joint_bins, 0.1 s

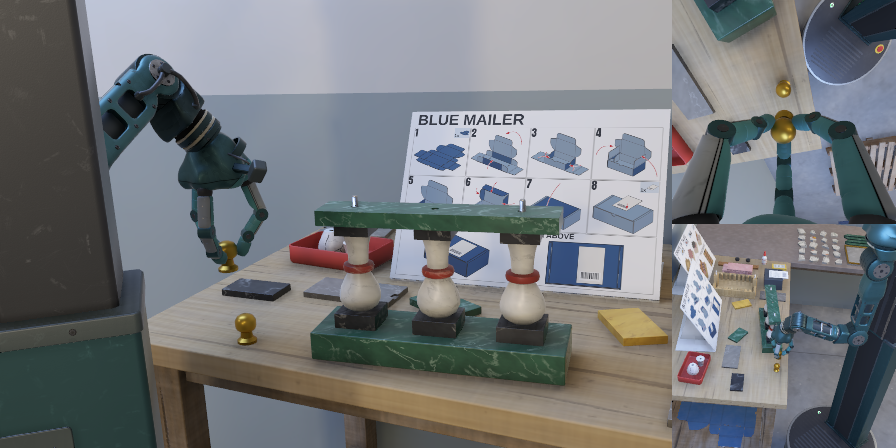R joints 31 -6 118 -33 -85 -128, 311 -212 135, 4 -3 -100, -4 100 -3, 24, tips 0 -21 151, 17 10 151, -17 10 151. Torso joints 825. Base. Camera -714 -151 428, 95 -20 -25, -22 -97 -6

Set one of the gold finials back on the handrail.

141 137 135 131 118 111 15 128 128 128 128 128 128 128 128 128 128 128 128 128
